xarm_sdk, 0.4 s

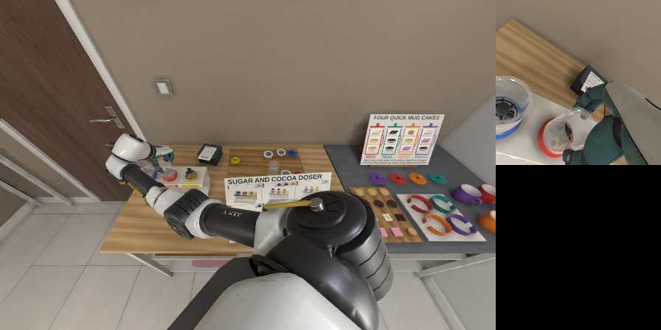R 652 -198 218, 0 1 -100, 52 -85 -1, 50, tips 11 13 124, 24 78 125, 6 78 125, -10 43 56, -22 42 51. Base. Head -49 47. Camera 43 -61 757, 45 -52 -73, -75 -66 0
arm.set_servo_cartesian([652.1, -198.3, 218.1, -179.6, -0.1, 31.4])
arm.set_gripper_position(441)
arm.move_thumb(11.5, 12.9, 124.1)
arm.move_index(24.1, 77.9, 125.0)
arm.move_middle(5.8, 77.6, 124.8)
arm.move_ring(-10.5, 43.1, 55.8)
arm.move_little(-21.8, 41.7, 50.7)
base.move(0.0, 0.0, 0.0)
head.move(-48.9, 46.8)

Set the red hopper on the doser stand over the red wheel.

arm.set_servo_cartesian([651.5, -198.5, 217.0, -179.9, 0.2, 17.8])
arm.set_gripper_position(469)
arm.move_thumb(12.4, 10.6, 124.0)
arm.move_index(23.9, 81.0, 125.4)
arm.move_middle(5.7, 80.8, 125.1)
arm.move_ring(-10.7, 43.4, 55.6)
arm.move_little(-21.0, 40.8, 51.3)
base.move(0.1, 0.1, 0.0)
